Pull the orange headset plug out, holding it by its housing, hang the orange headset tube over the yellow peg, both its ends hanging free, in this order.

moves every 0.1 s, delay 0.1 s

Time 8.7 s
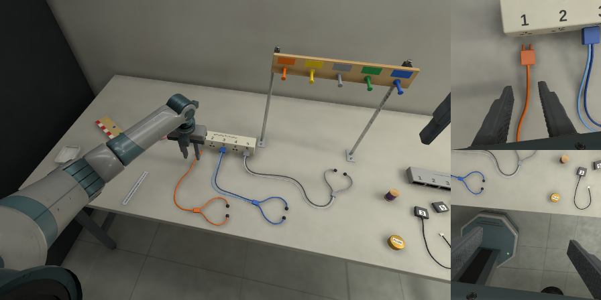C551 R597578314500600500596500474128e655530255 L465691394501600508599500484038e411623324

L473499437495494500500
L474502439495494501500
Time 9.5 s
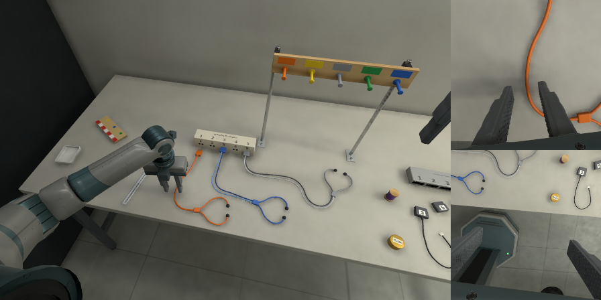C551 R598578314500600500596500474128e656530256 L452698363500600501600500495038e390628304

hold
hold
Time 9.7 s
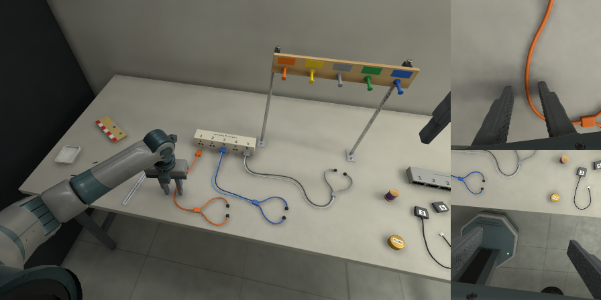C551 R598578314500600500596500474128e655530255 L451701362500600500600500496038e391629303

hold
L500499499500500500462
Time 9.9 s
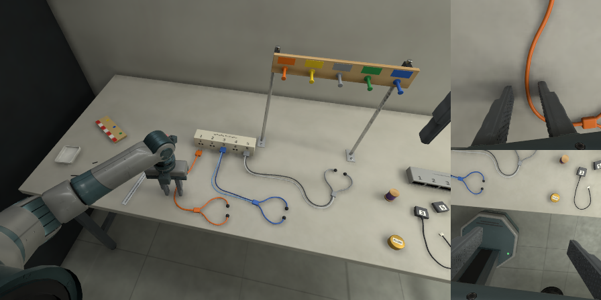C551 R598578314500600500596500474128e655530255 L451702362500600500600500496038e391630303

hold
hold
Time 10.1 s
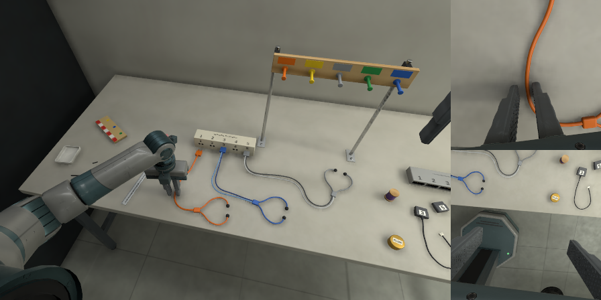C551 R598578314500600500596500474128e656530256 L451702362500600500600500496007e391630303

hold
hold
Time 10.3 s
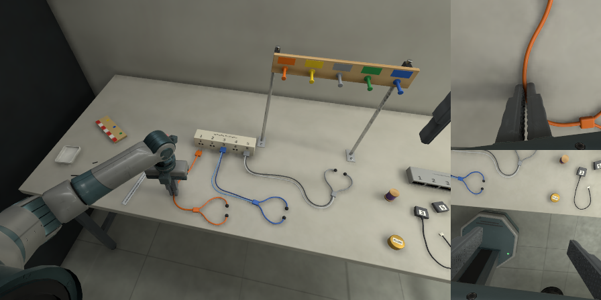C551 R598578314500600500596500474128e656530255 L451702362500600500600500496005e391630303

hold
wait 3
L500488500
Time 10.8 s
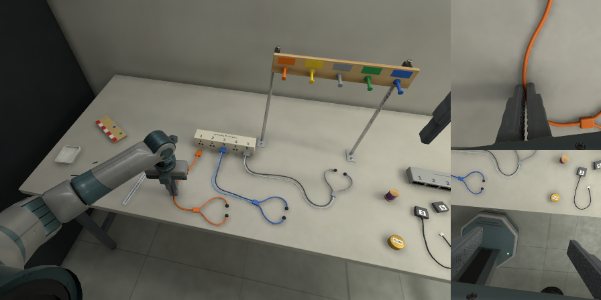C551 R598578314500600500596500474128e656530256 L451702362500600500600500496005e391630303

L501474500500499500500
L503462500
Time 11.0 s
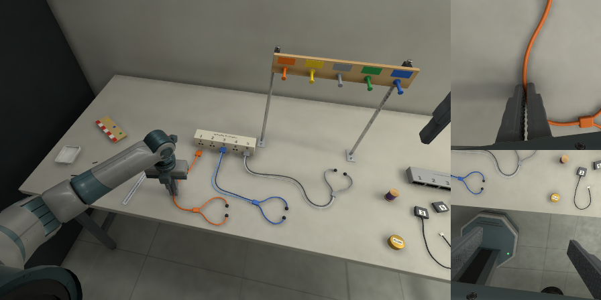C551 R598578314500600500596500474128e656530255 L452700363500600500600500496005e391630303

L505458500500500500500
L506457500500506500500
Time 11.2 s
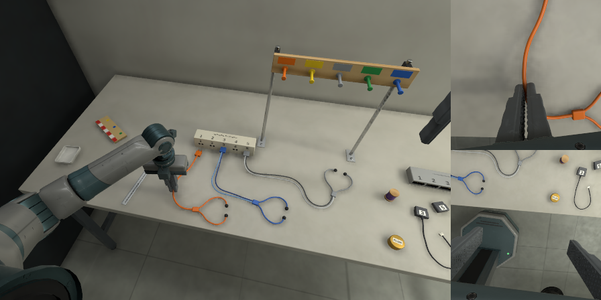C551 R598578314500600500596500474128e656530255 L452693363500600500600500496005e390628304

L507455501500513500500
L509452500500519500500
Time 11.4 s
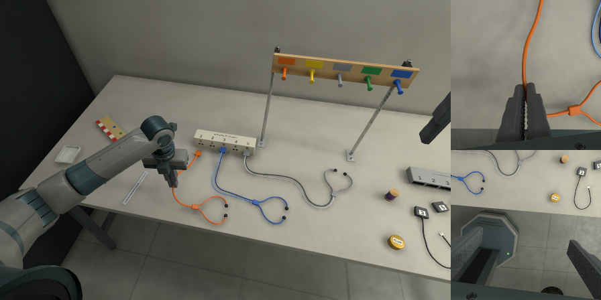C551 R598578314500600500596500474128e656530256 L453686363500600501600500493005e390627306

L510447501500522500500e495470530
L511442501499523500500e490455539
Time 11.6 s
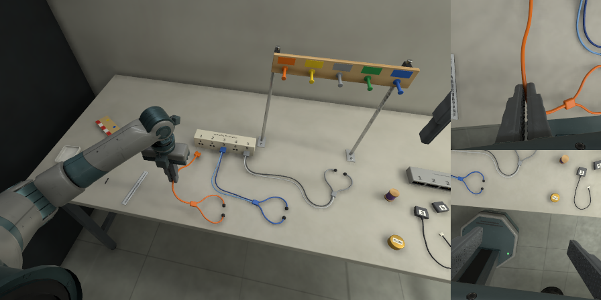C551 R598578314500600500596500474128e656530255 L455678363500600501598500481005e389624309

L512437501499524500500e489443544
L513434501499524499500e491437544
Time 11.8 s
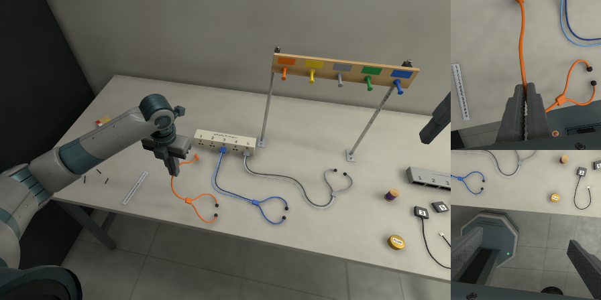C551 R598578314500600500596500474128e656530256 L457668364500600501594501467005e387617315

L514433501499523499500e495435542
L517434501499523500500e502435541
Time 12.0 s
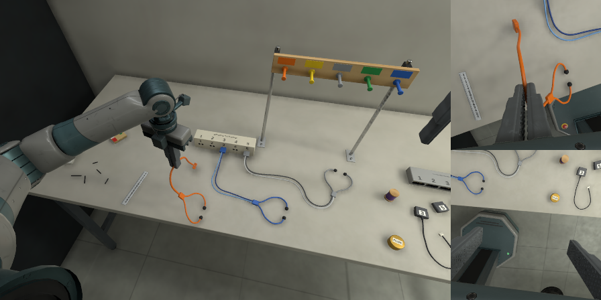C551 R598578314500600500596500474128e656530255 L459657364500600501589501454005e386607323

L522435502499523500500e510441538
L527439503499524500500e517442537
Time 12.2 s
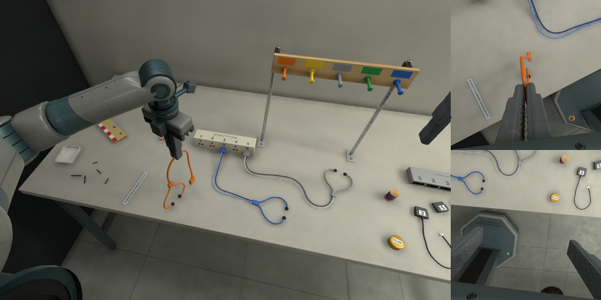C551 R598578314500600500596500474128e656530255 L462645364500600501582501442005e385596329

L532443504499524499500e523447534
L538448506501524500500e529447533
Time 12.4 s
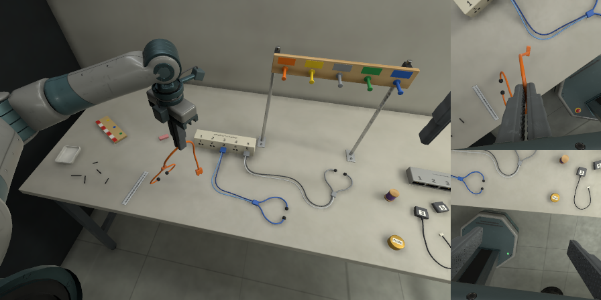C551 R598578314500600500596500474128e656530255 L467635365500600501572501431005e387586336

L544451507503523500500e538454531
L551456508505522501500e547453531
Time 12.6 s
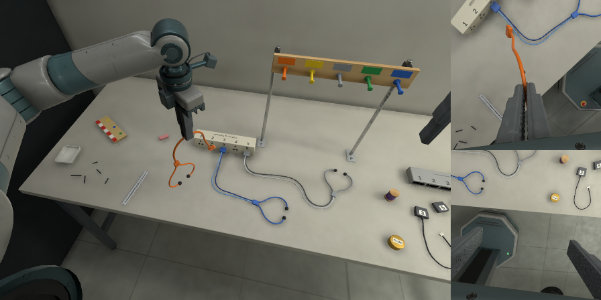C551 R598578314500600500596500474128e656530255 L474626366500600501562501421005e392577341

L556461509506521501500e553460528
L560467511506521501500
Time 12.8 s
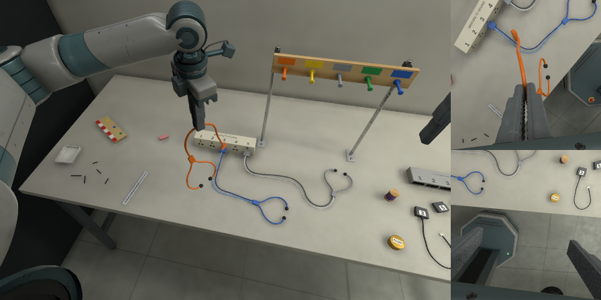C551 R598578314500600500596500474128e656530255 L483619368499600504551504414005e399569347

L563473511506520501500
L564478511506519501500
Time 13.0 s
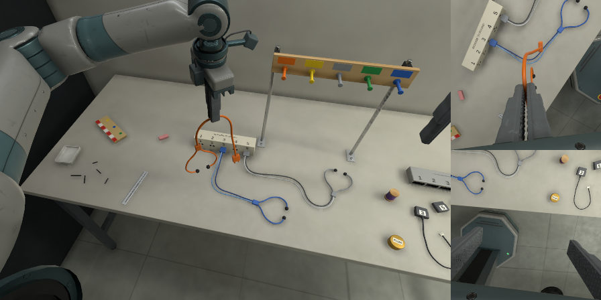C551 R598578314500600500596500474128e655530255 L493613370499600507540507408005e408562351

L565480511507519501500
L565481511507519501500
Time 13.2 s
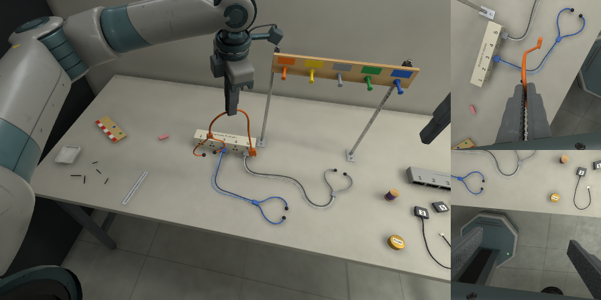C551 R597578314500600500596500474128e655530255 L504610372499599510529510405005e419559354

L566481511507519500500
L566482511507519500500
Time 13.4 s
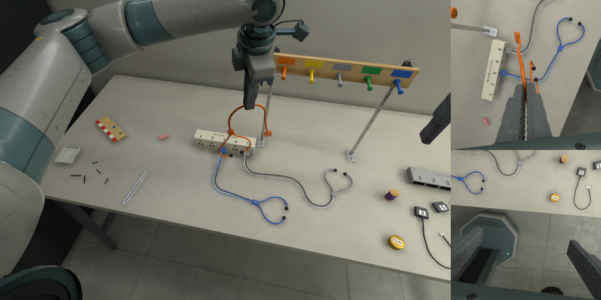C551 R597578314500600500596500474128e655530255 L516607374500599514518514403005e430557356

L566482511507519500500
Re499501503 L566482512507519501500e561482496
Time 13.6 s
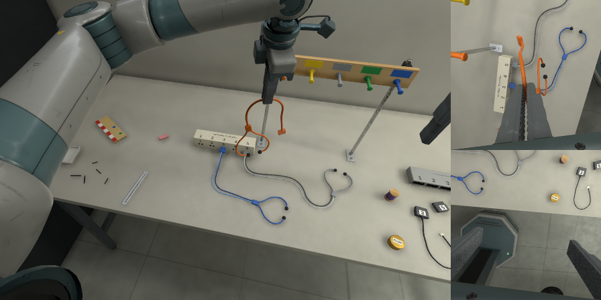C551 R597578314500600500596500474128e655530255 L527604376501598517506517402005e441554357

R498499499 L565482512506518501500e561482493
Re500501502 L556484510506516500500e552484491
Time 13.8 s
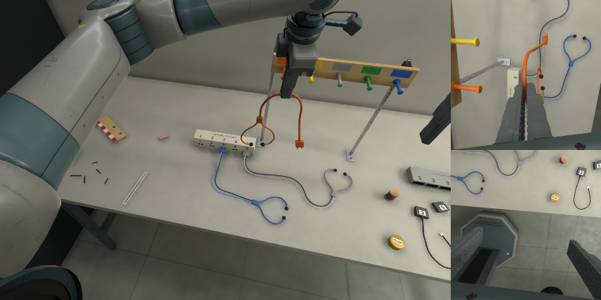C551 R597578314500600500596500474128e655530255 L539601378502598521495521402005e451551357

L545487508505513499500
L527492505504508499500
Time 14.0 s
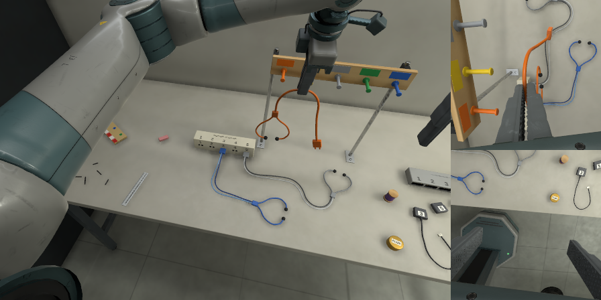C551 R597579314500600500596500473128e655531255 L549599380504597523486523404005e461549355

L512495503502504499500
hold
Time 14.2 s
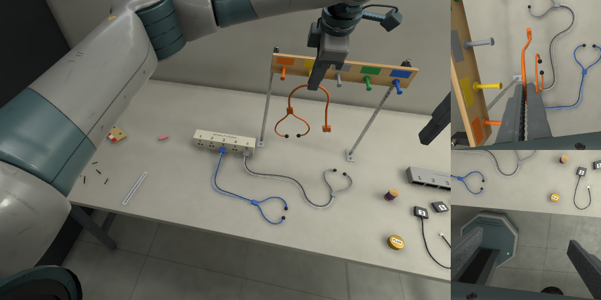C551 R597578314500600500596500474128e655531255 L554597381505597525481525405005e466547354

hold
hold
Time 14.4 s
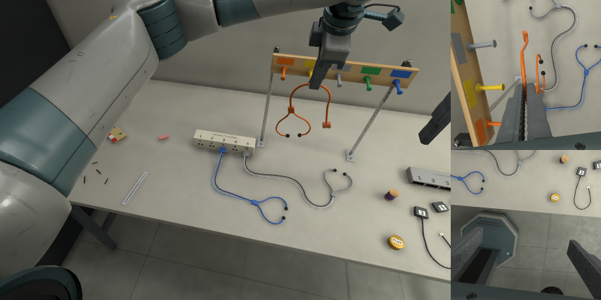C551 R597578314500600500596500474128e655530255 L554597382506597525481526405005e467546354

hold
hold
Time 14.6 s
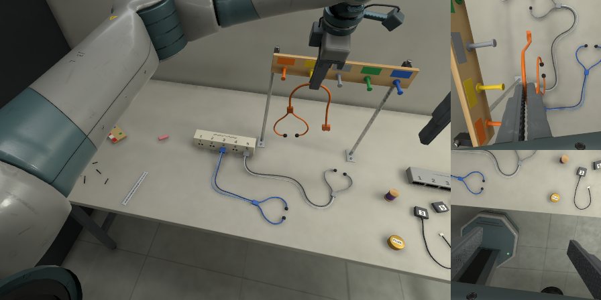C551 R597578314500600500596500474128e655530255 L554597382506597525481526405005e467547354

hold
hold
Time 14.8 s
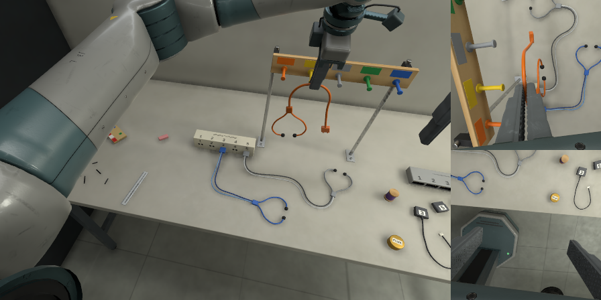C551 R597578314500600500596500474128e655531255 L554597382506597525481526405005e467547354

hold
hold
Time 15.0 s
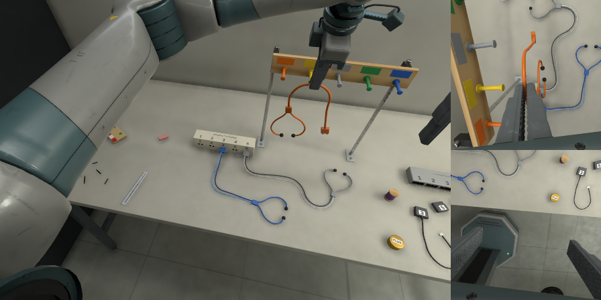C551 R597578314500600500596500474128e655531255 L554597382506597525481526405005e467547354

L501499514
L504499529
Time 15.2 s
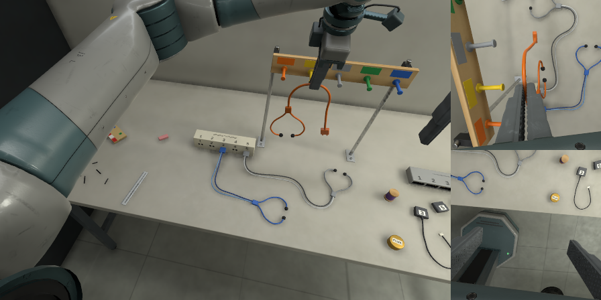C551 R597578314500600500596500474128e655531255 L554597382506597525481526405005e467547354

L506499540500500501500
L507500542501501501500
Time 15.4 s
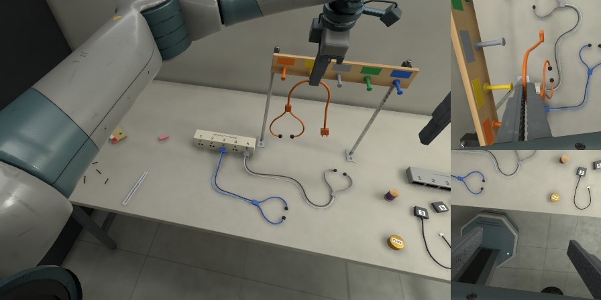C551 R597578314500600500596500474128e655531255 L556597388505597524481525405005e469546354

L505503534
L502506524
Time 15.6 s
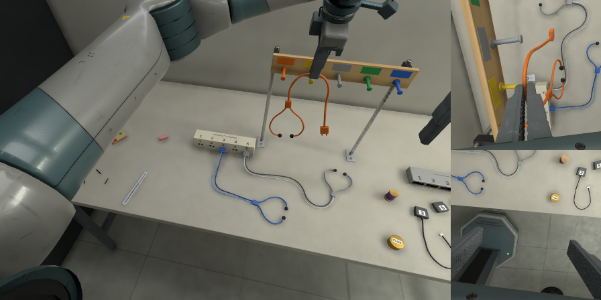C551 R597578314500600500596500474128e655531255 L557598395505597524480524405005e472546352

L500508512
L499507505
